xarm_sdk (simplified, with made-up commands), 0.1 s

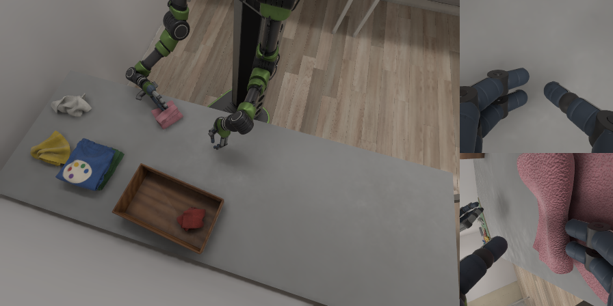R 483 -67 844, -4 88 -47, 2 -47 -88, 55, tips 0 -36 145, 12 35 147, -12 35 147. L 429 281 873, 42 -2 -91, -6 -100 0, 14, tips 0 16 145, 12 -15 147, -12 -15 147. Base. Camera 651 619 1835, -23 -25 -94, -74 68 1
right.set_servo_cartesian([482.7, -67.2, 844.2, -117.8, -0.2, 2.6])
right.set_gripper_position(368)
right.move_thumb(0.0, -36.4, 145.5)
right.move_index(11.5, 35.1, 146.7)
right.move_middle(-11.5, 35.3, 146.6)
left.set_servo_cartesian([429.1, 281.2, 872.7, -179.9, -25.1, -3.4])
left.set_gripper_position(95)
left.move_thumb(0.0, 15.9, 145.3)
left.move_index(11.5, -15.3, 146.8)
left.move_middle(-11.5, -15.3, 146.7)
base.move(0.0, 0.0, 0.0)

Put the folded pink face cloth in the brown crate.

right.set_servo_cartesian([482.6, -68.8, 847.5, -117.7, -0.2, 2.6])
right.set_gripper_position(365)
right.move_thumb(0.0, -36.7, 145.4)
right.move_index(11.5, 35.5, 146.7)
right.move_middle(-11.5, 34.9, 146.5)
left.set_servo_cartesian([429.1, 281.2, 872.7, -179.9, -25.0, -3.4])
left.move_thumb(0.0, 15.9, 145.2)
left.move_index(11.5, -15.0, 146.7)
left.move_middle(-11.5, -15.0, 146.6)
